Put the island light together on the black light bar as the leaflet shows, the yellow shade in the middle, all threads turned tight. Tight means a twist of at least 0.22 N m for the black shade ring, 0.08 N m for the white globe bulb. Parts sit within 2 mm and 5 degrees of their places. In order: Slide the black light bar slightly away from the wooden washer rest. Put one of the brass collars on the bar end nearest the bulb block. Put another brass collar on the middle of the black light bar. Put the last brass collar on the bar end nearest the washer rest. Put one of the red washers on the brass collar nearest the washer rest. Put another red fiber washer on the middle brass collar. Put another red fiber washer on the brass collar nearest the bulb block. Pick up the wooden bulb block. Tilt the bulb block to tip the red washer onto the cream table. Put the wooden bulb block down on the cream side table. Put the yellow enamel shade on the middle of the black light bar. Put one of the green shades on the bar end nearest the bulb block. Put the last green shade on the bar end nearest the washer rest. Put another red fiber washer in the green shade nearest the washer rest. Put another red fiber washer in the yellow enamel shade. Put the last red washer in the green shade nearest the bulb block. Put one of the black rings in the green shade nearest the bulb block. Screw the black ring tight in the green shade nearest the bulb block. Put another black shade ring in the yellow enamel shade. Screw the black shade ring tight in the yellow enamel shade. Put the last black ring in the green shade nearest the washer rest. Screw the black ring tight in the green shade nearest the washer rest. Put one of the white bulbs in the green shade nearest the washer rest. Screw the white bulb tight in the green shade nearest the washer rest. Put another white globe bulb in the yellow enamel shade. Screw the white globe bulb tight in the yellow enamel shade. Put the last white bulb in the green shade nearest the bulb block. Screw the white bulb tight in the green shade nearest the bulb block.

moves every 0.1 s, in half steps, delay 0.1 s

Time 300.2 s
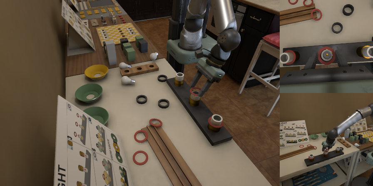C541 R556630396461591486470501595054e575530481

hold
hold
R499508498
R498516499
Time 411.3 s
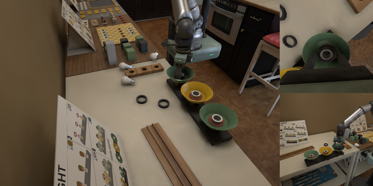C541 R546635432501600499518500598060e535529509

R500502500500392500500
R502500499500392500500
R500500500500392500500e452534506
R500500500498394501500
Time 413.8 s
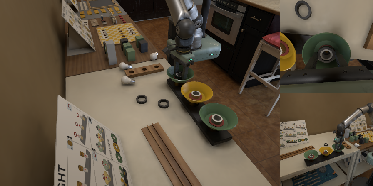C541 R546635432501600500472501596052e531531510

R500500500502608499500e540478494
R500500500500608500500
R500500500500608500500
R500500500502606499500
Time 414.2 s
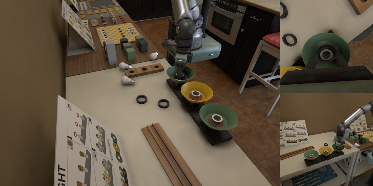C541 R546635432500600499553500585052e541526508

R500500500501608498500
R500500500499608498500e527490494
R500500500502608499500
R500500500501608498500
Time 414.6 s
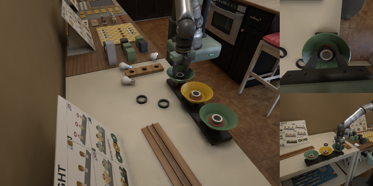C541 R546635432500600499598500518052e549524506

R500500500499608498500
R500500500501608498500
R500500500501608498500e519496494
R500500500499606498500
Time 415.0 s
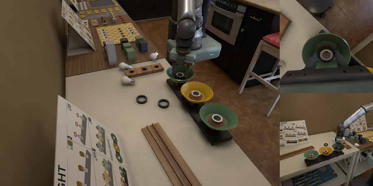C541 R546635432500600500579500439052e555522504

R500500500499608498500
R500500500499608498500
R500500500499608498500
R500500500499608498500e513498496
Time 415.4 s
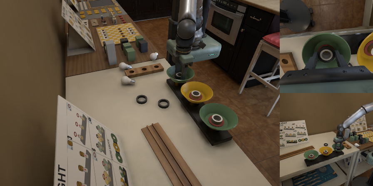C541 R546635432500600500508500400052e561521502

R500500500499608498500
R500500500499608498500
R500500500500608500500
R500500500500608500500
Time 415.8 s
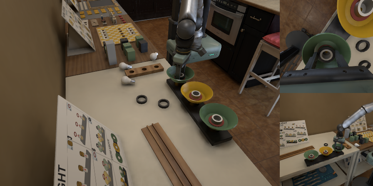C541 R546636432500600500431500428052e565521501

R500500500500608500500e511498496
R500500500500606500500
R500500500500594500500
R500500500500552500500
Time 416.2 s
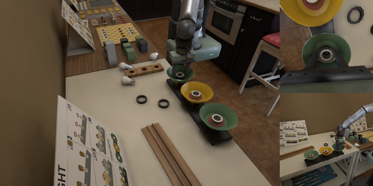C541 R546636432500600500400500499052e568521500

R500500500500514500500
R500500500500502500500
hold
R500500500500500500510
R500500500500500500508
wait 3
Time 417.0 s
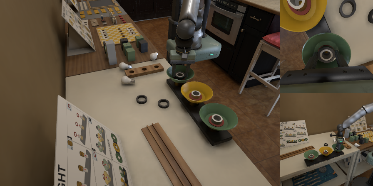C541 R546636432500600500400500505052e568521499

hold
R500500500500486500500
R502500499500446500500
R500500500500410500500
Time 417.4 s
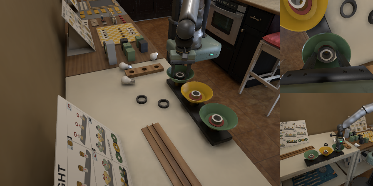C541 R546636432500600500400500495060e567521500

R498500501500396500500
R500500500500394500500e478502509
R501500502500394500500
R499500502500394500500
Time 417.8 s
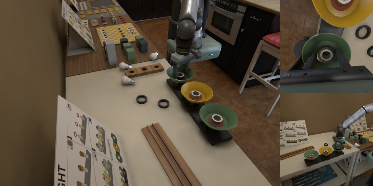C541 R546636432500600500434500425060e563521501

R500500500500394500500
R500500500499394498500
R500500500499394498500e475502508
R500500500500394500500
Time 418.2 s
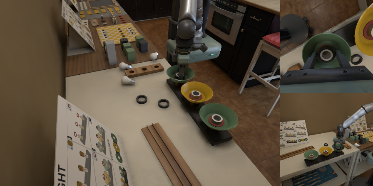C541 R546636432500600500510500401060e559521503

R498500501498394501500
R500500500498396501500
R500500500500396500500e473506506
R500500500500394500500
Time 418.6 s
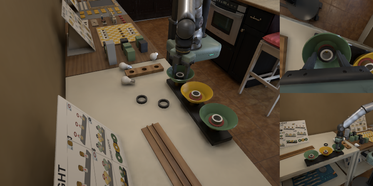C541 R546636432500600499580499440060e554522504

R498500501500394500500
R500500500500394500500e471508507
R499500498498394501500
R500500500498394501500
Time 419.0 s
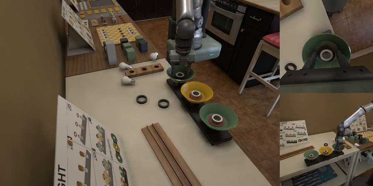C541 R545635432501600499598499518060e548524506

R502502499500394500500e462514507
R500502500500394500500
R498500499498396501500
R502500499498394501500e459518508
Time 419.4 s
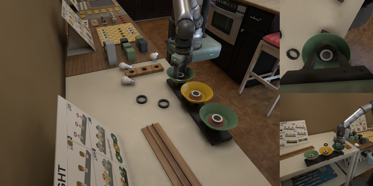C541 R545636432501600499554500584060e540527508

R500500500500394500500
R500500500501396502500
R502500499498394501500e454528508
R500502500500394500500
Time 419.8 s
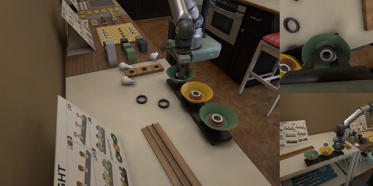C541 R546636432501600500475500597060e530532510

R498500501500396500500
R502500499500408500500
R500500500500448500500
hold
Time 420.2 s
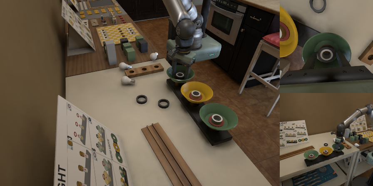C541 R546636432501600500417500556060e522538510

hold
hold
hold
R500500500500500500488
hold
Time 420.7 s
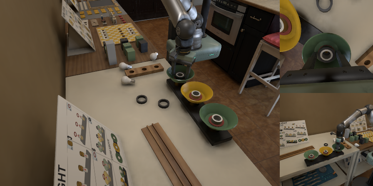C541 R546636432501600500416500554060e522538510

hold
R500500500500500500493
R500500500500502500500
R500500500500534500500e508492500
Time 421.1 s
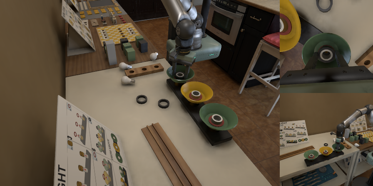C541 R546636432501600500416500555052e522538510

R500502500500576500504
R500502500500600500500
R500502500500606500500
R500502500500606500500
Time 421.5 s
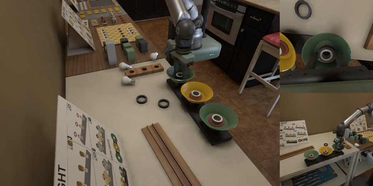C541 R546636432501600500471500596052e531532509

R500502500500606500500e540478494
R500502500500606500500
R500502500500606500500
R500502500500606500500
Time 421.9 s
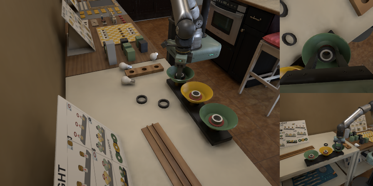C541 R546636432500600499551500586052e541527508

R500502500500604500500
R500502500500604500500e529490493
R500502500499606498500
R500502500499606498500
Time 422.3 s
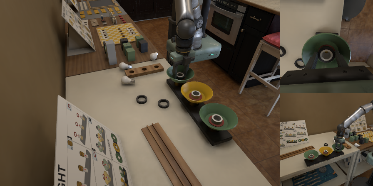C541 R546636432500600499598500522052e548524506

R500502500502606499500
R500502500501606498500
R500502500499606498500e519496494
R500502500501606498500
